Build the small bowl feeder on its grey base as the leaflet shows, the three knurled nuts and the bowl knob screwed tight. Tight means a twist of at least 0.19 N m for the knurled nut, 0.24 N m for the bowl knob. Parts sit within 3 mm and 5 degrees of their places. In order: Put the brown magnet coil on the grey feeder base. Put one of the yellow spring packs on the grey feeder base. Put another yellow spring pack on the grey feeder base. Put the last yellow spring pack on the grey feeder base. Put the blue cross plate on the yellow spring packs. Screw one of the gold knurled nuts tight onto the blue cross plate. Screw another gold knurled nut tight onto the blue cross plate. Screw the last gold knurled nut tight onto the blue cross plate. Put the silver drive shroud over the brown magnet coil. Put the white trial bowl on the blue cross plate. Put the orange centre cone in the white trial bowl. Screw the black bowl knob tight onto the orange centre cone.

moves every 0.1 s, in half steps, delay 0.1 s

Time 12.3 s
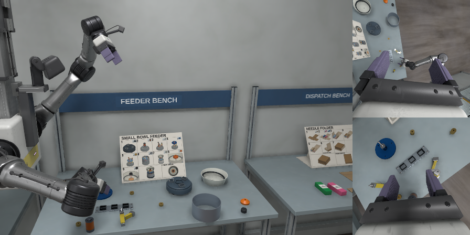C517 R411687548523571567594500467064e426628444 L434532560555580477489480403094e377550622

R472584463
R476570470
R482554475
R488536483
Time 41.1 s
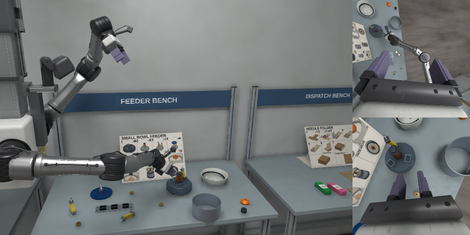C517 R497685594551571549569500427029e438629501 L442532565556580479492480402094e384550625

hold
hold
R499500501
R493498505500498500500
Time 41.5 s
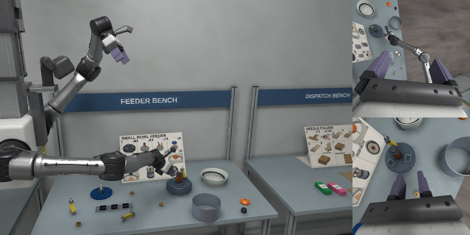C517 R497685594552571548568500427029e438629501 L442532565556580479492480402094e384550625

R479496514499492499500
R463492523500484497500
R445488533500478497500
R427486538498472496500e503482503
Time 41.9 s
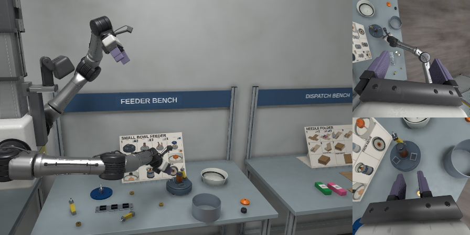C517 R490684598548570553574499433029e438629501 L442532565556580479492480402094e384550625

R407486542498466496500e503474503
R388486541498462496500e503474503
R373488535498456496500e503472500
R358488527497452497500
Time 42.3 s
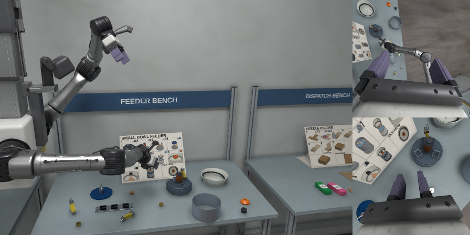C517 R469680607536569563589495455029e439624501 L442532565556580479492480402094e384550625

R346490516496450496500
R334494502496448496500e501466501
R328496486496446499500
R329498467494446500500
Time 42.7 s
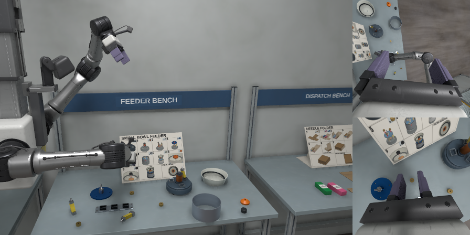C517 R435679609513571570599491491029e439618501 L442532565556580479492480402094e384550625

R334498453494446500500
R339498438494448503500
R348498425494450503500
R364498418494454503500
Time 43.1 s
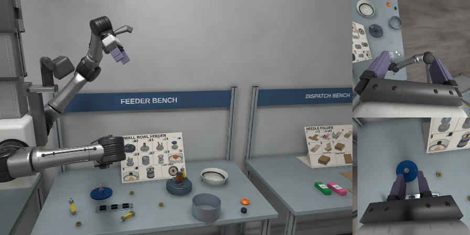C517 R399678598485573567595492530029e439611500 L442532565556580479492480402094e384550625

R379496416493458505500
R395494416493462505500
R412494421495468506500
R428494431495472506500
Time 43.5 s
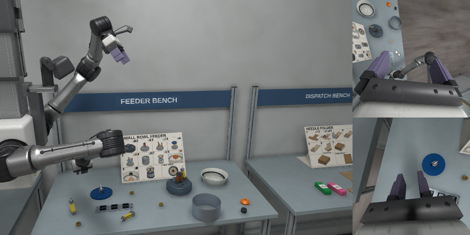C517 R374677579465575556582496556029e439605500 L442532565556580479492480402094e384550625

R445496444496478504500
R463496460497486503500
R479496475499492501500
R493498490
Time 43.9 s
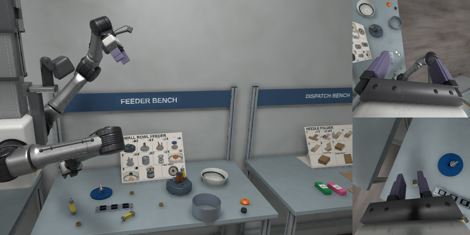C517 R364676569456575549574499567029e438601500 L442532565556580479492480402094e384550625

hold
hold
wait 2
R501500501
hold
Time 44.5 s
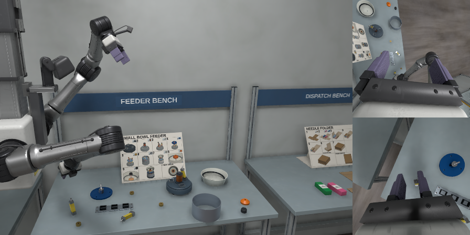C517 R363676568455575548573500568029e438601500 L442532565556580479492480402094e384550625

hold
hold
R500510500
R500524500500500500514
R500546500e507550501
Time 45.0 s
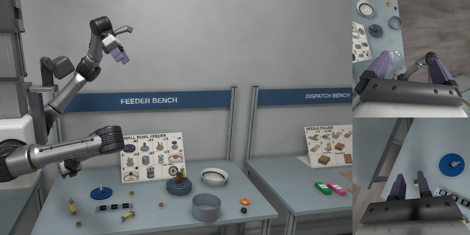C517 R364677568455575549573500568029e438601500 L442532565556580479492480402094e384550625

R500562500e506566503
R500576500e504582501
R500582500e500588497
R499574499497500500500e499570499
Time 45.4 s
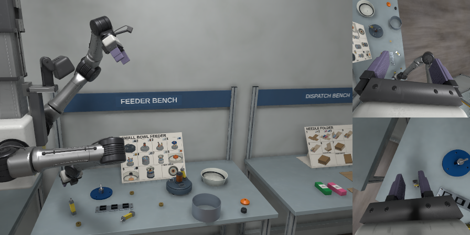C517 R364689568455575548573500568037e439615500 L442532565556580479492480402094e384550625

R500556500e494554500
R500538500
R501520499
R501508499
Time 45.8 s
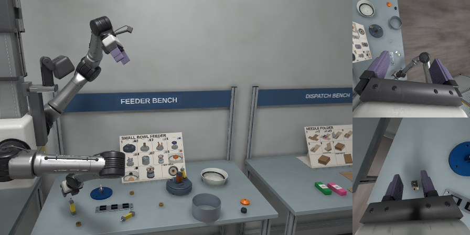C517 R363702568455576548573501568043e439628500 L442532565556580479492480402094e384550625

hold
hold
hold
R501512501
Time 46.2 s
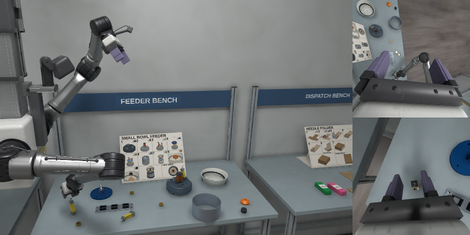C517 R364703568455576548573500568043e439629500 L442532565556580479492480402094e384550625

R503526503
R501540501501498501500
R500546500
R500540500
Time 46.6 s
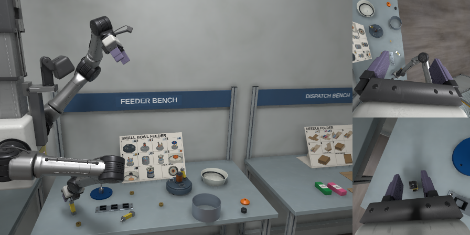C517 R364710568455575548573501569043e438632500 L442532565556580479492480402094e384550625

R501526501501500499460
R500512500501500499460
R501506499499500499460
hold
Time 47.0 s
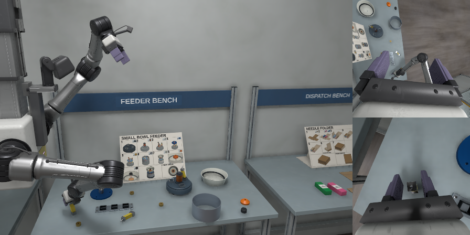C517 R364715568455575548573500569043e437637500 L442532565556580479492480402094e384550625

hold
R500500500500500500465
hold
hold
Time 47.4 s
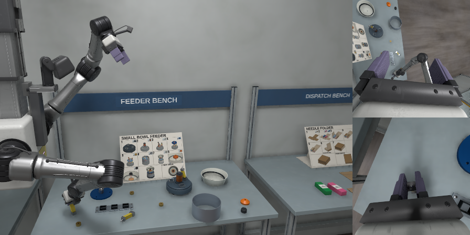C517 R364715568455576547573500569020e437637500 L442532565556580479492480402094e384550625

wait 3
R500490500
R500476500
R501454501e508470494
R500436500e510454495
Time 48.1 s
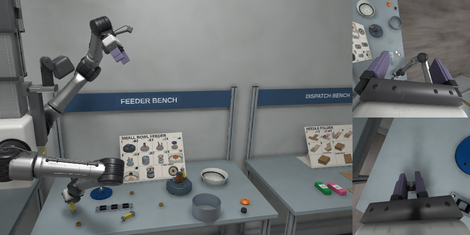C517 R364711568455576547573500569020e437635500 L442532565556580479492480402094e384550625

R500440500e508450500
R500456500e504458504
R500478500e503480500
Re499496501
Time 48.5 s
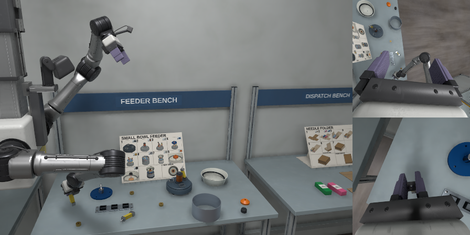C517 R364700568455576547573500569020e439626500 L442532565556580479492480402094e384550625

R500498500
hold
B501500501
B503500508
B506500521
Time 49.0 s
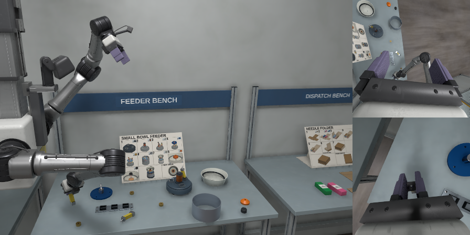C517 R364700568455576547572500569020e439625500 L442532565556580479492480402094e384550625

B509500535
B513500548
B516499559
B519498567
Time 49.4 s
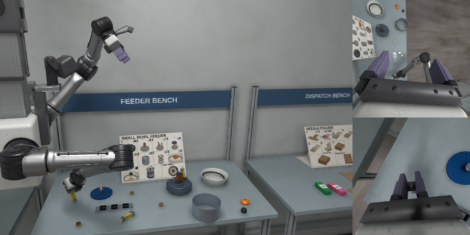C517 R364700573450576542564500577020e445625512 L442532579558580485504480402094e378550631

B520497571
B520496572
B519495570
B517494565
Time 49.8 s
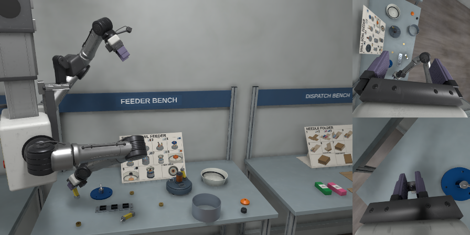C517 R363700581442576530546500589020e456625538 L438532603560580498524480405094e365550641

B514494556
B511495545
B508497532
B504498517
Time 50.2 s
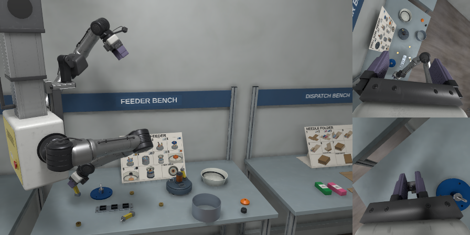C517 R362700585438576520531500595020e460625559 L432532619559580507539480410094e353550644

hold
hold
hold
hold
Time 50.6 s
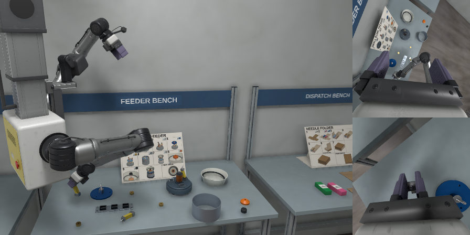C517 R362700585438576519530500595020e460625562 L431532620559580508540480411094e351550645

hold
hold
hold
R513498504500506500500
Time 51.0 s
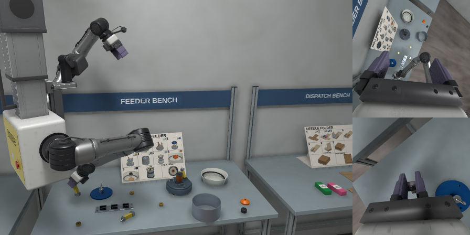C517 R362700585438576519530500595020e460625562 L431532620559580509540480411094e351550645

R529498507500512500500
R551498512500522500500
R572498520500532500500
R594498525500540500500e559518413
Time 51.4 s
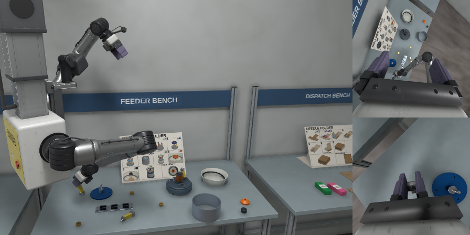C517 R370700587440576527541500591020e465626557 L431532620559580509540480411094e351550645

R607496528500546500500e558520401
R613496528500550500500e550522399
R614496529500550500500
R616496531501550499500
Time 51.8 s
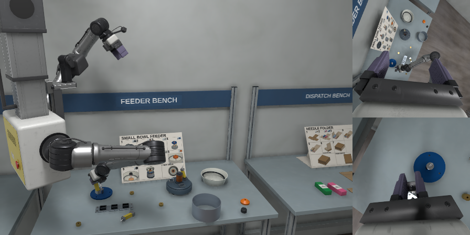C517 R393699593453576546570500571020e477630537 L431532620559580509540480411094e351550645

R617496529501550499500
R616496528500550500500
R616496528500550500500
R616496528500550500500e508516447
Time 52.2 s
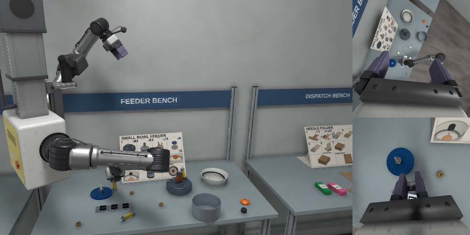C517 R418698600473576560591500541020e483631520 L431532620559580509540480411094e351550645

R617496526500550500500
R617496526501550499500
R617496526501550499500
R616496525500550500500
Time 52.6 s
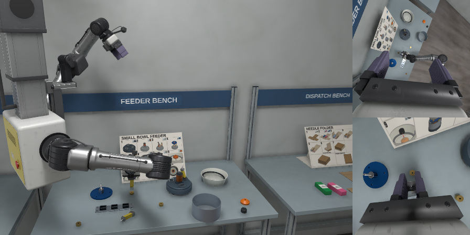C517 R444697606497575566600500504020e484634510 L431532620559580509540480411094e351550645

R617494524500550500500
R617494524499552499500
R617496524499550499500
R616496525501550499500
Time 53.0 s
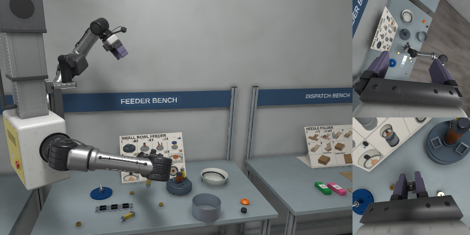C517 R469696611522576562594500467020e484634509 L431532620559580509540480411094e351550645

R616496522501550499500
R613496522500550500500
R613494522500550500500
R607498523499548499500
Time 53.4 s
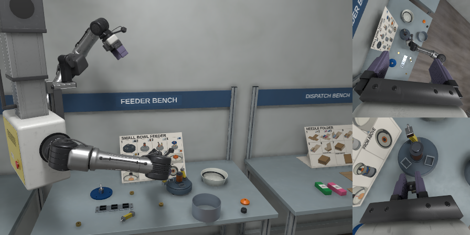C517 R495696615543576550575500434020e483635514 L431532620559580509540480411094e351550645

R598502520499544499500
R580506517501536499500
R561506513501528499500
R539506508499518499500
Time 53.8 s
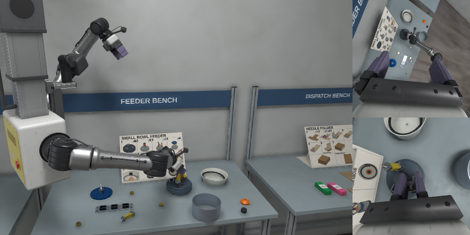C517 R515697619556575534552500415020e480637524 L431532620559580509541480411094e351550645

R520504505500510500500
R507504504
hold
hold
